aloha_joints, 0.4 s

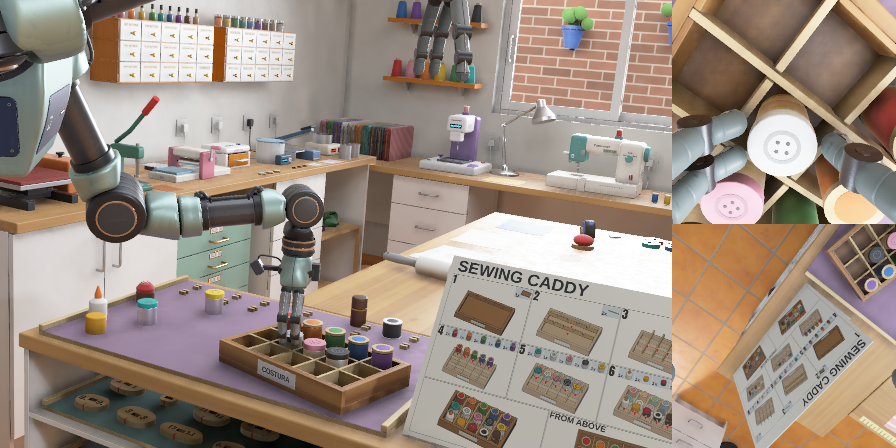R joints 107 -22 9 7 -115 -66, 624 4 1413, 0 0 -100, 0 100 0, 126, tips 0 -75 146, 12 74 147, -12 74 147. L joints 16 15 80 14 -97 -111, 504 344 914, -1 0 -100, 31 95 0, 44, tips 0 31 145, 12 -30 146, -12 -30 146. Torso joints 882. Base. Camera 245 -1092 1436, 22 95 -21, 98 -20 7
[0.285, 0.263, 1.398, 0.250, -1.692, -1.935, 0.34, 0.000, 0.031, 0.145, 0.012, -0.030, 0.146, -0.012, -0.030, 0.146, 1.864, -0.388, 0.158, 0.119, -1.999, -1.148, 1.00, 0.000, -0.075, 0.146, 0.012, 0.074, 0.147, -0.012, 0.074, 0.147, 0.882, 0.000, 0.000, 0.000]

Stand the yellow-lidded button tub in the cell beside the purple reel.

[0.268, 0.369, 1.520, 0.361, -1.795, -1.908, 0.42, 0.000, 0.036, 0.145, 0.012, -0.035, 0.146, -0.012, -0.035, 0.146, 1.861, -0.389, 0.164, 0.118, -2.002, -1.147, 1.00, 0.000, -0.075, 0.146, 0.012, 0.074, 0.147, -0.012, 0.074, 0.147, 0.882, 0.000, 0.000, 0.000]
